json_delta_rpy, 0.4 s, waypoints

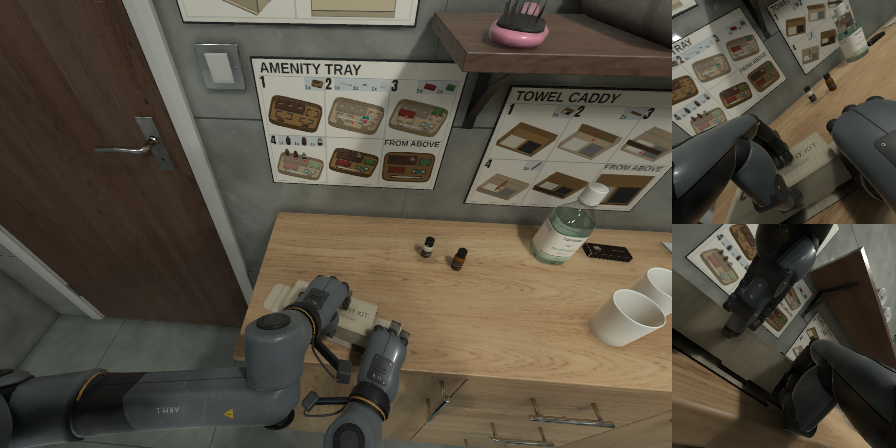R 400 -67 810, 66 -26 -70, 65 -25 71, 0, tips 23 44 81, 24 50 125, 6 44 75, -13 40 67. L 417 32 857, 26 -14 -96, -92 25 -29, 35, tips 16 -9 124, 25 -61 125, 6 -60 123, -14 -61 121. Base. Camera 129 8 1388, 70 7 -71, 10 -100 0

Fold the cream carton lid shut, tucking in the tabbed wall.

{"right": {"position": {"x": 0.8, "y": -1.3, "z": -5.9}, "rotation": {"roll": -0.1, "pitch": 0.6, "yaw": -0.3}, "thumb": {"thumb_x": 0.4, "thumb_y": 0.0, "thumb_z": -0.3}, "index": {"index_x": 0.0, "index_y": 1.1, "index_z": 0.0}, "middle": {"middle_x": 0.0, "middle_y": -0.4, "middle_z": 0.1}, "ring": {"ring_x": 0.1, "ring_y": -0.4, "ring_z": 0.2}}, "left": {"position": {"x": 0.0, "y": 0.0, "z": -2.0}, "rotation": {"roll": 0.1, "pitch": 0.4, "yaw": 0.1}, "grip": 0.29, "thumb": {"thumb_x": -1.0, "thumb_y": -7.2, "thumb_z": 0.8}, "index": {"index_x": 0.1, "index_y": 0.6, "index_z": -0.3}, "middle": {"middle_x": 0.0, "middle_y": -0.2, "middle_z": 3.0}, "ring": {"ring_x": -0.2, "ring_y": -0.2, "ring_z": 0.2}}, "base": {"forward": -0.1, "left": 0.0, "turn_left": 0.0}}
